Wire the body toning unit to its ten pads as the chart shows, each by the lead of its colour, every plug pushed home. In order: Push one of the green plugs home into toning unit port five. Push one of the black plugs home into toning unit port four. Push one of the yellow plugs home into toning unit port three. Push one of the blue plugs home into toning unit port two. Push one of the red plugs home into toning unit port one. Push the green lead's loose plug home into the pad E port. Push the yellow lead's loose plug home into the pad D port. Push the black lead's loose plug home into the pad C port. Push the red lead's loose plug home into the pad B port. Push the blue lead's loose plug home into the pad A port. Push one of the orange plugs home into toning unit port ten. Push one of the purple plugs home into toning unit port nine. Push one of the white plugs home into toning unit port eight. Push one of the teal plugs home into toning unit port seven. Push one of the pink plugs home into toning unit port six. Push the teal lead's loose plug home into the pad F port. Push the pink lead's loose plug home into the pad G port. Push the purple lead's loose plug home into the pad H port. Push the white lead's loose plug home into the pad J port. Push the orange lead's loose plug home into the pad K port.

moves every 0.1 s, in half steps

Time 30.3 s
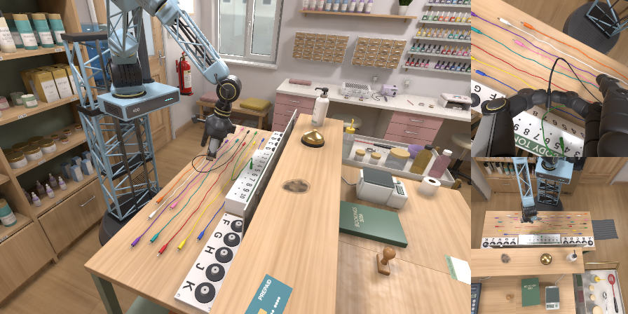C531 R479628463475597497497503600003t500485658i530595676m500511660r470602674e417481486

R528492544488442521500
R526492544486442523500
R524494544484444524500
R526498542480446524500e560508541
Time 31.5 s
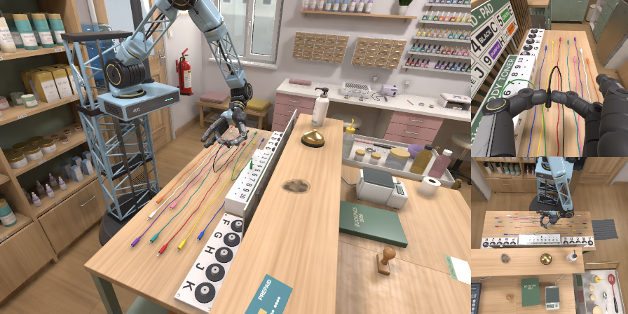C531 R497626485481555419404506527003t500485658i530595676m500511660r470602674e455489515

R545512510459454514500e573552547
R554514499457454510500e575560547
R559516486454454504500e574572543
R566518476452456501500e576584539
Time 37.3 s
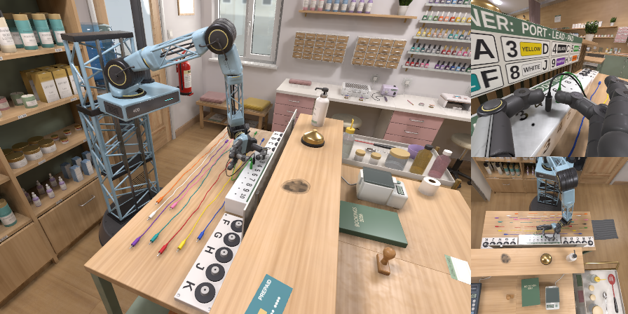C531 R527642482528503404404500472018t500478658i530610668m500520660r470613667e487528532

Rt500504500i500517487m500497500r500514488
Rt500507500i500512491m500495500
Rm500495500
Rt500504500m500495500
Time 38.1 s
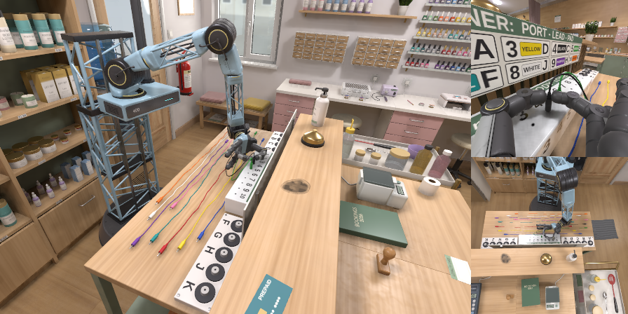C531 R527642482528503404404500472006t500484657i530621660m500513659r470617664e487528532

R500502500i500492506m500481488r500495504
R500506500t500513493i500492506m500480489r500495503
R500510500i500492506r500497502
R500514500i500492505r500498501
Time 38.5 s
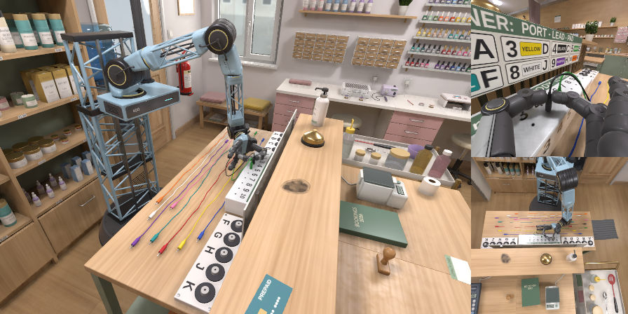C531 R527642482528503404404500472005t500484657i530611668m500513659r470607671e487528532

R500518500i500492505e505516493
R500520500i500492505m500480488
R500516500i500492505r500504498
R498516500
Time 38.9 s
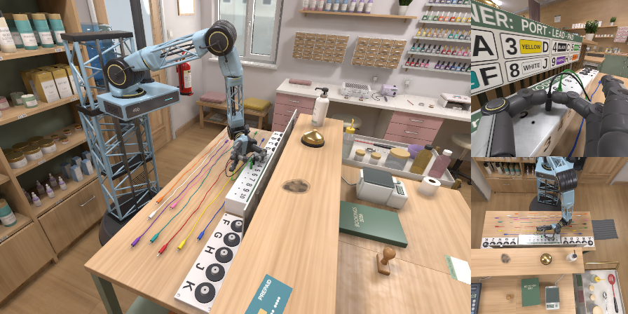C531 R527643482528503404404500472005t500484657i530601674m500513659r470606672e488529532

R498518500
hold
Ri500499500r500499501
hold
hold
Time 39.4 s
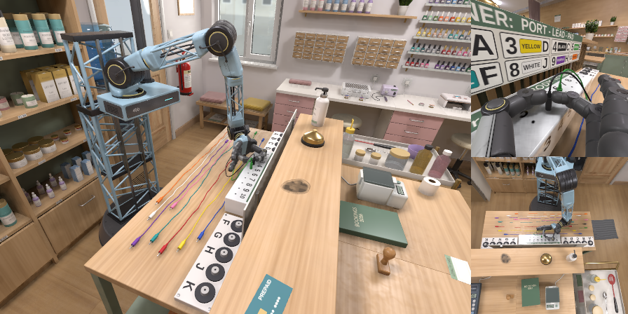C531 R527643482528503404404501472005t500484657i530598675m500513659r470608671e488530532

R500506500t500506497m500489495
R500498500t500501500m500499500r500501499
R500496500t500499500m500499500
Rm500500499
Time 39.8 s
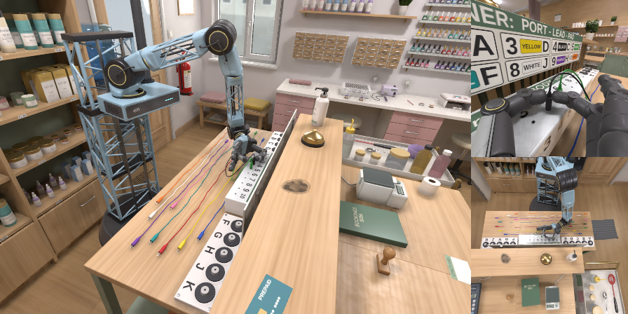C531 R527643482528504404404500472008t500483658i530598675m500514660r470607671e487529532

Rt500499499m500500499
Rt500499499m500501499
Rt500497499m500503499
Rt500497500
R498500500m500502500
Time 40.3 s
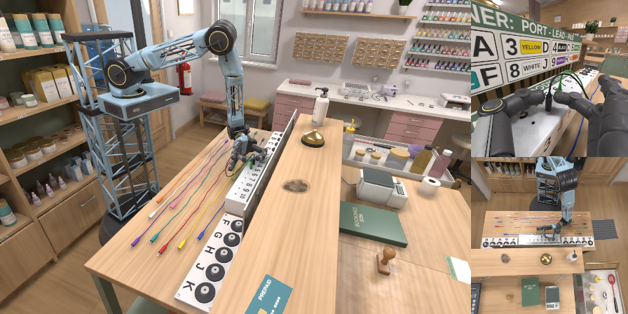C531 R527643482528503404404500472014t500480657i530598675m500517659r470608670e488529532

R497494508i500513493r500508494
R494488519t500500501i500518489m500501501r500512491
R489480531504502500500i500516489r500513490e493480509
R479474538508506501500i500512491m500501501r500510492e484464503
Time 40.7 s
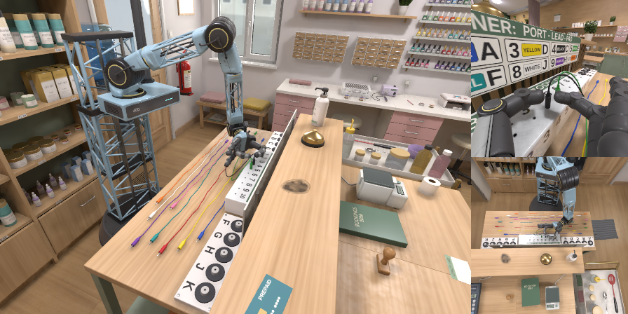C531 R525640487527505404404501473015t500479658i530615664m500518660r470620661e487526534

R464460542522516504500i500510492e463428493
R446448541535528505500i500507494r500503497e442396479
R438444528544536502500r500502498
R439452510550544499500t500501500i500502498m500499500
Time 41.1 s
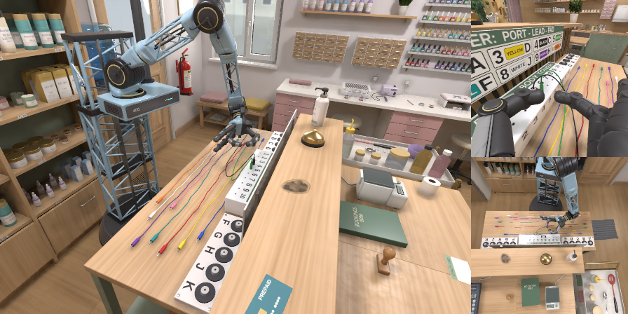C531 R515632494511525404401502489015t500479658i530623658m500518660r470624658e476508530

R445466487550550493500
R451476470545554488500
R457486454541556482500e425452425
R463490445538556478500e426464421
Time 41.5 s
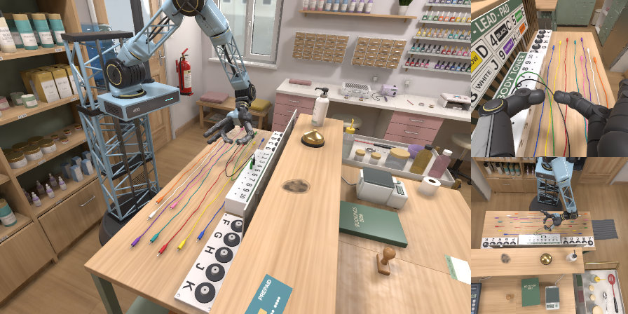C531 R503627488480558421405510531014t500480658i530624657m500517660r470624657e460493517

R464494437536558477500
R466498435534558477500
R467502431532560477500
R469502427530560475500
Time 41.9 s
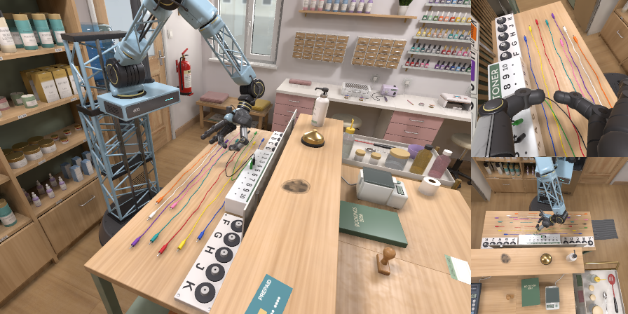C531 R496627476464578448429512569014t500480658i530624657m500517660r470624657e446489503

R469502425528560473500
R467504425526560473500
R467506425524562476500
R469506423520562476500e429512428
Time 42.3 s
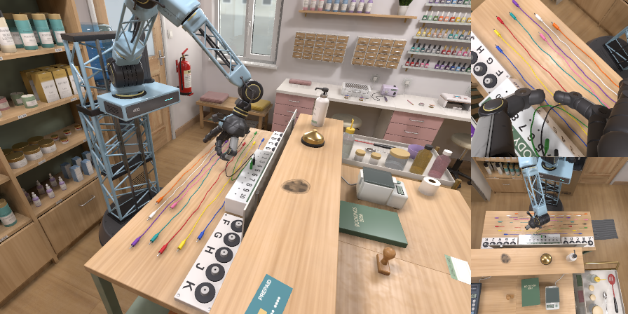C531 R489628461463591479467508594013t500480658i530624657m500517660r470624657e432488489

R469506423516564476500
R469506423514566477500
R469508423512566479500
R471508422508566481500
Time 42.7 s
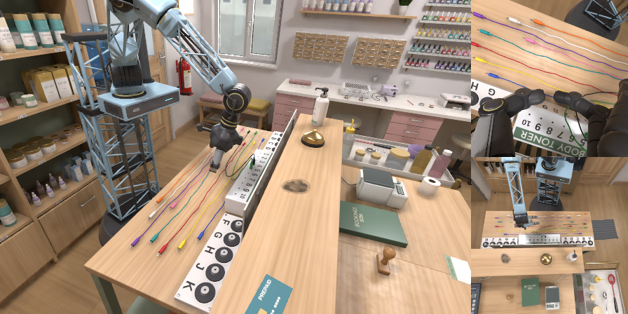C531 R484630448472596500508502600013t500480658i530624657m500517660r470624657e419491477

R471508422504566484500
R473506424503566486500
R473508426501568488500
R475508426499568490500
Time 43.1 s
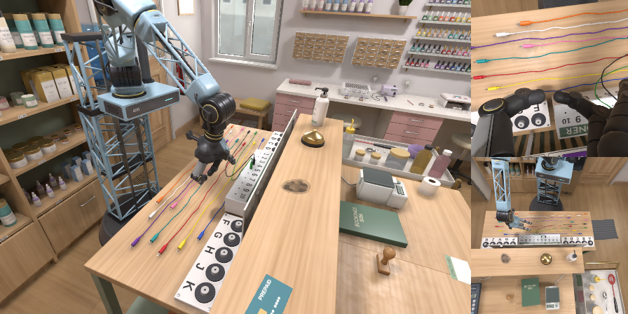C531 R478631431487598514559496581013t500480658i530624657m500517660r470624657e410493470

R477508428495566492500
R477508428493566493500
R477512428493568495500
R475516428493568495500
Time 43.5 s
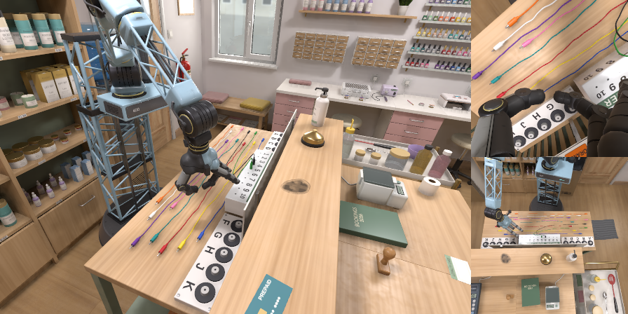C531 R474634416499599514590495543013t500480658i530624657m500517660r470624657e406495467

R475522426493568495500
R471528426491566495500
R467540425490566497500
R467552425490566497500
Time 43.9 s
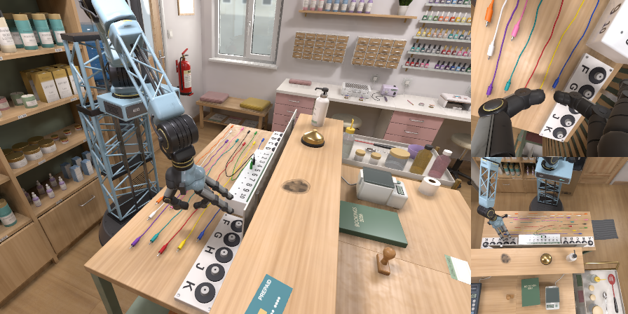C531 R469639402506599508600493502013t500480658i530624657m500517660r470624657e405499464

R470558433490556499500
R471562445490544499500
R476554460490532501500
R481544474492522501500
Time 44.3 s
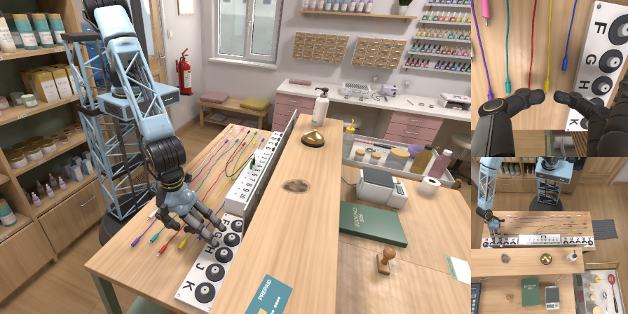C531 R463651389508600500594492467013t500480658i530624657m500517660r470624657e408505460

R491526485494510501500
hold
hold
hold
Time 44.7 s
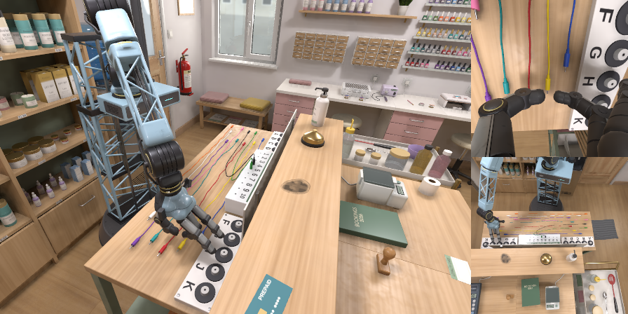C531 R462654387508600497593491463013t500480658i530624657m500517660r470624657e409507459

hold
R503518506500502498500
R505536510500502496500
R505546510498502496500
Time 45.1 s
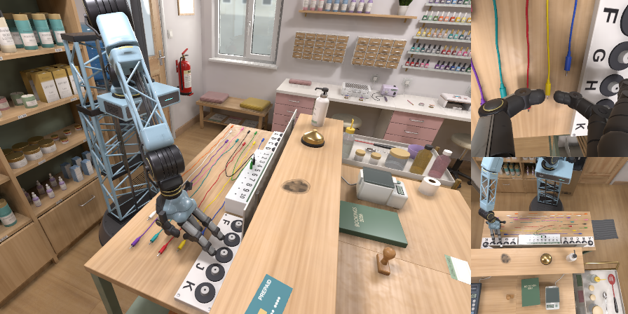C531 R463659388510599497592490462013t500480658i530624657m500517660r470624657e410509458

R505540506498502496500
R502530504
R500522502
R500512500
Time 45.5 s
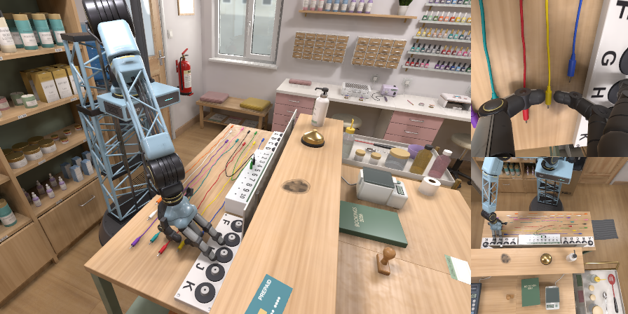C531 R463665389511599496592488462013t500480658i530624657m500517660r470624657e410512456

hold
hold
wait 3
R500502500
hold
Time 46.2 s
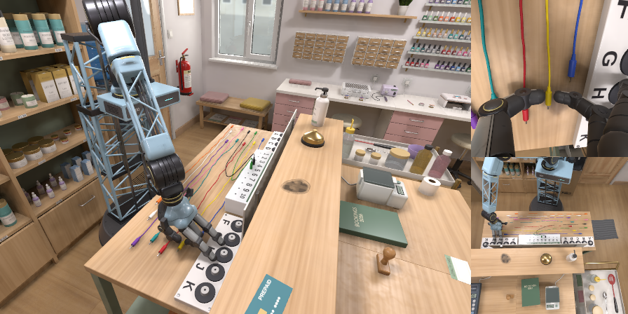C531 R463666389511599496592488462013t500480658i530624657m500517660r470624657e411513456

R500502500
Rt500503500m500497500
Rt500505500m500495500
hold
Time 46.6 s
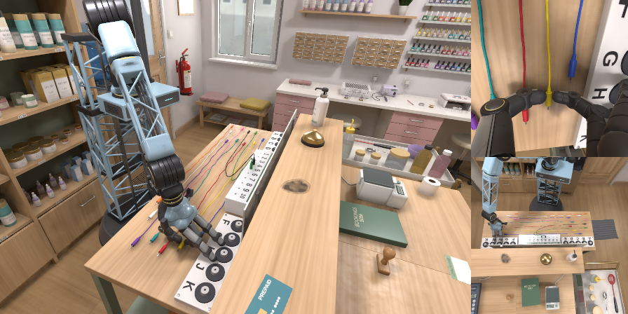C531 R463666389511599496592488462007t500483658i530624657m500514660r470624657e411513456

Rt500504500m500495500
Rt500504500m500495500
Rt500500499m500498499
R500502502t500503498i500496504m500494496r500496504
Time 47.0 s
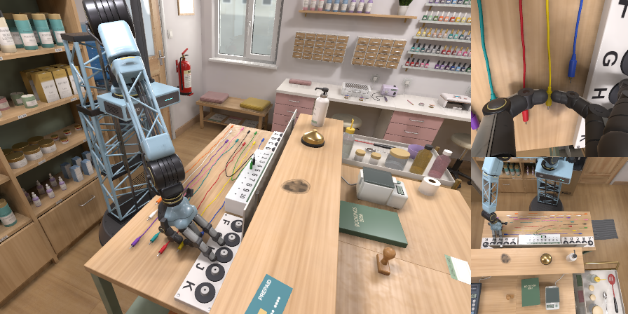C531 R463666389511599496592488462004t500485658i530624657m500512661r470624657e411513456

Rt500505496i500493506m500489493r500493506
Rt500507495i500493506m500488493r500493506
R500502500t500508495i500492506m500487493r500492506
Ri500492506r500492506
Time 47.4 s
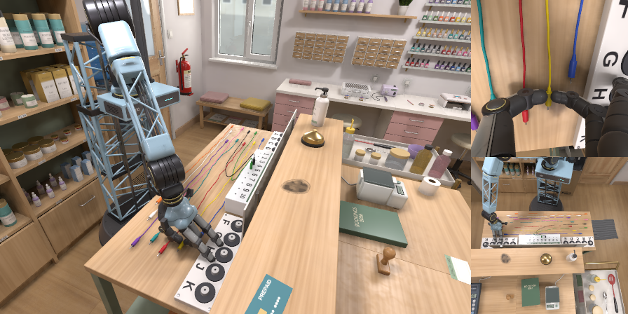C531 R463666389511599496592488462004t500484658i530617664m500512660r470617663e411513456

Ri500492506r500492506
Ri500492505r500492506
Ri500492505r500492505
Ri500492505r500492505
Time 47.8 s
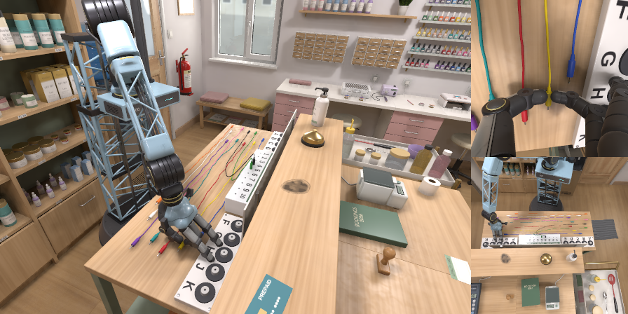C531 R464666389512599495592487462004t500484658i530613666m500512660r470613666e410513456

Ri500492505r500492505
hold
R498494500500500502500i500492505r500492505
R498484502502498504500
R499464510502490504500i500492505r500492505
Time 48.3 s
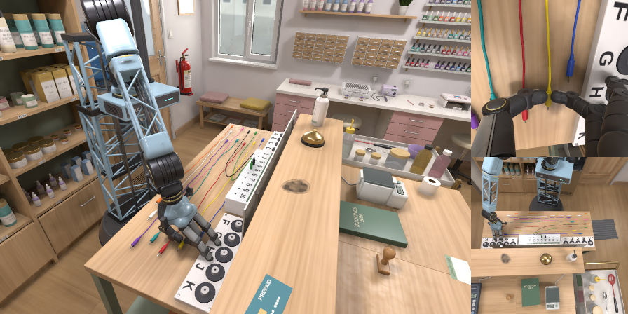C531 R463665389513599495592486462004t500484658i530608669m500512660r470609669e410511456

R504442524502474504500i500492505r500492505
R508424537504458502500i500492504r500492504
R510420547504444500500
R513428553504438500500
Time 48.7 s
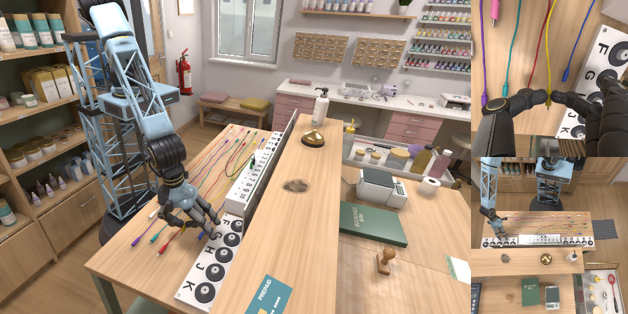C531 R465650396512599500599488489004t500484658i530597675m500512660r470598675e404502460

R516434559506436501500i500497501r500497501
R518440563506436503500
R520450562506436503500
R522460566508436503500
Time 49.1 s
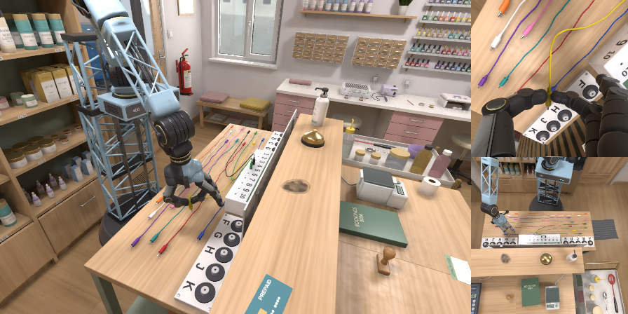C531 R467639407509599506595490528004t500484658i530595676m500512660r470595676e399495464

R524466566509436505500
R524470568507436507500
R527476572507436507500
R529482574507436507500
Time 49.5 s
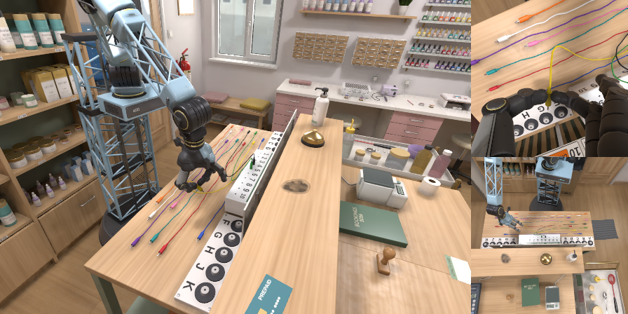C531 R473632423498599513569492572004t500484658i530595676m500512660r470595676e400492467

R529484572507438509500
R529486574507438511500
R529488574505438514500
R529490574501438514500
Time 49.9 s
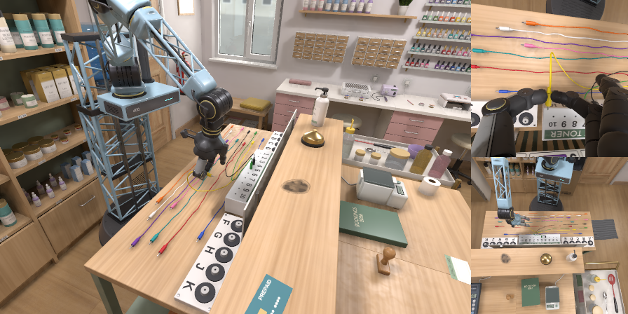C531 R477629437487598514536492593004t500484658i530595676m500512660r470595676e407492470

R529490576498438516500
R529492578496440518500
R529494578492440521500e558492537
R527494576490440521500
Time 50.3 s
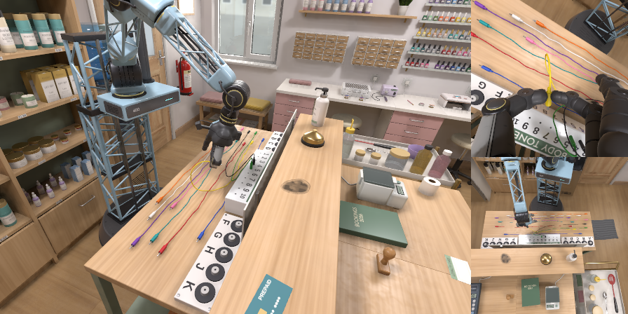C531 R484627454469595500487496599004t500484658i530595676m500512660r470595676e418490477

R527496576486442521500
R527498576484444524500
R527498576480444524500
R525500574478444524500
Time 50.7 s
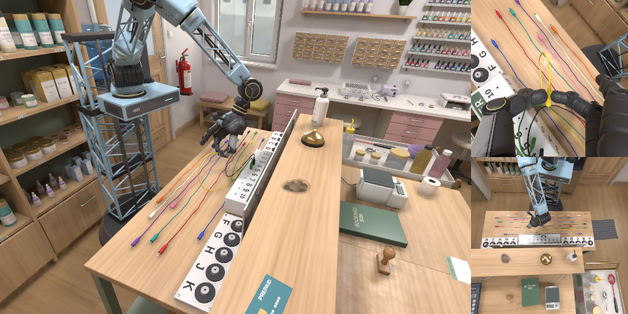C531 R489627469460588474448501585004t500484658i530595676m500512660r470595676e432488488

R523500574476446524500
R523502572474446525500
R524504568472446523500e572514565
R528506564470448521500e572522564
